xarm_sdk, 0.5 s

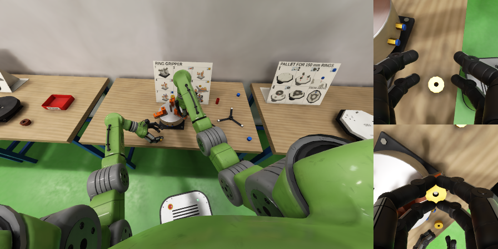R 588 -98 135, 0 -1 -100, -92 -38 1, 0, tips 19 -6 144, 18 7 145, -18 8 145, -18 -8 145. L 510 71 72, -6 -75 -66, -100 8 0, 46, tips 18 31 147, 18 -31 147, -18 -31 147, -18 31 147. Base. Camera 104 -14 745, 55 -12 -83, -21 -98 0
right.set_servo_cartesian([588.1, -98.2, 135.5, 179.7, -0.3, -67.6])
right.set_gripper_position(0)
right.move_thumb(19.4, -5.9, 144.3)
right.move_index(18.4, 7.4, 145.3)
right.move_middle(-18.4, 7.7, 145.0)
right.move_ring(-18.4, -7.6, 145.1)
left.set_servo_cartesian([509.6, 70.9, 72.3, 179.6, -48.6, -94.3])
left.set_gripper_position(309)
left.move_thumb(18.0, 31.0, 147.1)
left.move_index(18.4, -30.9, 146.8)
left.move_middle(-18.4, -30.7, 146.6)
left.move_ring(-18.4, 30.8, 146.7)
base.move(0.0, 0.0, 0.0)

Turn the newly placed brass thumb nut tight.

right.set_servo_cartesian([588.2, -98.6, 136.0, 179.9, -0.5, -130.6])
right.set_gripper_position(15)
right.move_thumb(18.3, -9.9, 146.2)
right.move_index(18.4, 9.3, 145.8)
right.move_middle(-18.4, 8.6, 146.4)
right.move_ring(-18.4, -9.4, 145.4)
left.set_servo_cartesian([509.7, 71.1, 72.1, 179.6, -48.6, -94.3])
left.set_gripper_position(310)
left.move_thumb(18.0, 31.1, 147.0)
left.move_index(18.4, -30.8, 146.7)
left.move_middle(-18.4, -30.7, 146.5)
base.move(0.1, 0.0, 0.0)
